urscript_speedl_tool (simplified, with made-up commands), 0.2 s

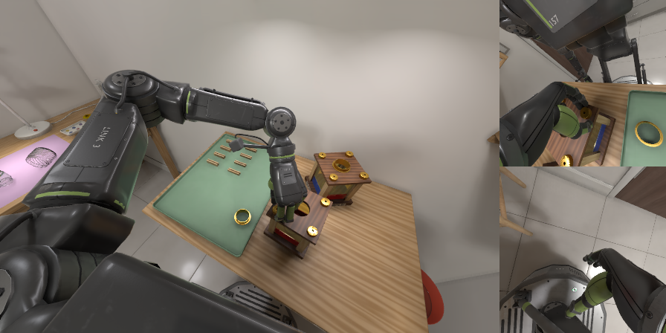R 267 979 -258, -37 77 52, 51 64 -57, 96, tips 15 -12 123, 21 106 124, 4 106 125, -13 107 122, -28 104 102. L 74 408 217, -1 100 0, -25 0 97, 30, tips 15 -24 124, 24 -69 125, 7 -70 125, -10 -40 66, -22 -40 59. Base. Head 19 48. Camera 1424, 0 74 67, 100 0 0

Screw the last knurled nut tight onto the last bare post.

right: speedl(in_tool([0.000, 0.000, 0.000, 0.00, 0.00, 0.00]), a=5)
right: rq_move(0)
right: set_thumb([0.000, 0.000, 0.000])
right: set_index([0.000, 0.000, 0.000])
right: set_middle([0.000, 0.000, 0.000])
right: set_ring([0.000, 0.000, 0.000])
right: set_little([0.000, 0.000, 0.000])
left: speedl(in_tool([0.002, 0.002, 0.001, -0.01, 0.02, -1.72]), a=5)
left: rq_move(174)
left: set_thumb([0.000, 0.000, 0.000])
left: set_index([0.000, 0.000, 0.000])
left: set_middle([0.000, 0.000, 0.000])
left: set_ring([0.000, 0.000, 0.000])
left: set_little([0.000, 0.000, 0.000])
set_base([0.000, 0.000, 0.00])
set_head([0.00, 0.00])
